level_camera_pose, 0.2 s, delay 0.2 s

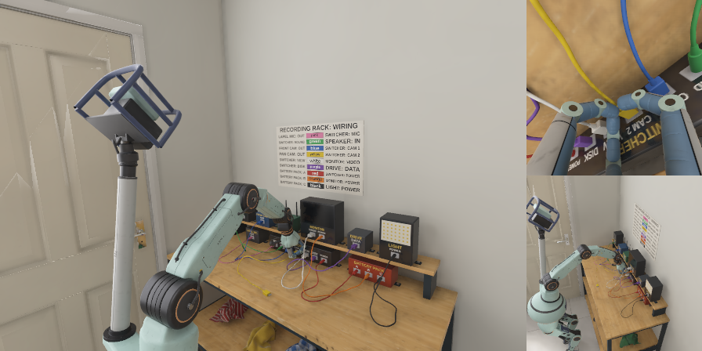R 134 601 1247, 26 92 28, 39 -37 85, 4, tips 0 -2 133, 17 3 133, -10 4 131. Base. Camera 628, -1 15 99, 100 5 0
R533650562526592528539463585004t500500500i500500500m500500500 B500500500

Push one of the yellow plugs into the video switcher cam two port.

R535650564527592528538463584000t500510493i486499492m510496493
